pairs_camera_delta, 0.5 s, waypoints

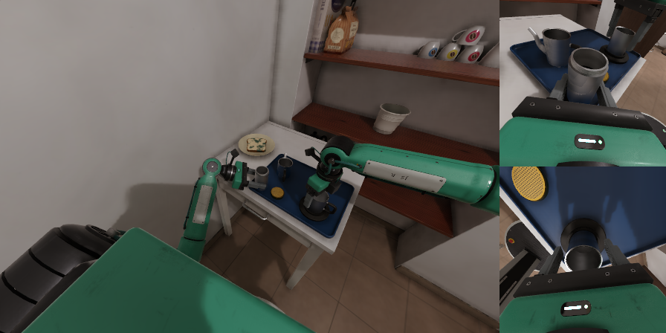R 236 111 594, 0 72 69, 83 -39 40, 82. L 51 56 684, 94 24 24, 1 69 -72, 54. Base. Camera 557, 0 -72 -69

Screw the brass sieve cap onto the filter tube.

R: position x=-3 y=-29 z=-25 rotation rx=+0.0 ry=-0.3 rz=-0.3 grip=-3 | L: position x=+1 y=+0 z=+0 rotation rx=+0.1 ry=+0.0 rz=+0.0 grip=-10 | base forward=+0 left=+0 turn_left=+0.0
